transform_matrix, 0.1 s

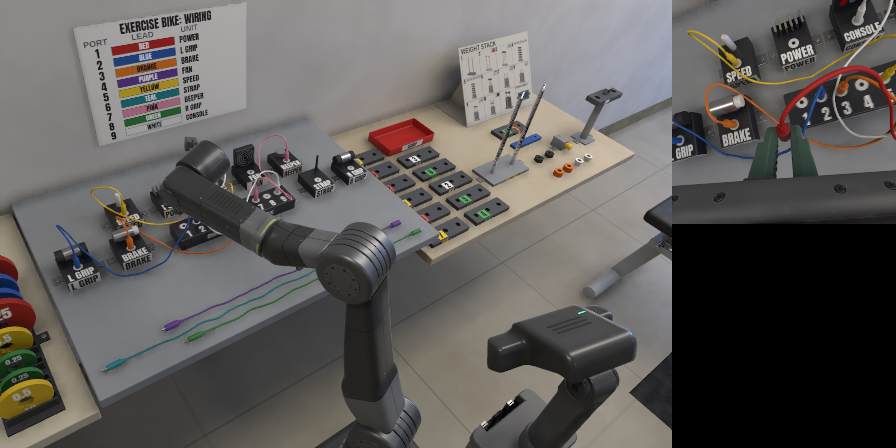R 656 144 153, 52 4 -86, -18 -97 -15, 12. Base. Camera -215 483 974, 54 -50 -68, -60 -79 12
matrix: 0.838 -0.178 0.515 0.656 -0.231 -0.972 0.039 0.144 0.494 -0.152 -0.856 0.153; gripper: 0.012
base: 0.000 0.000 0.000

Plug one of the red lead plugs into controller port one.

matrix: 0.791 -0.062 0.608 0.681 -0.084 -0.996 0.007 0.127 0.606 -0.056 -0.794 0.111; gripper: 0.000
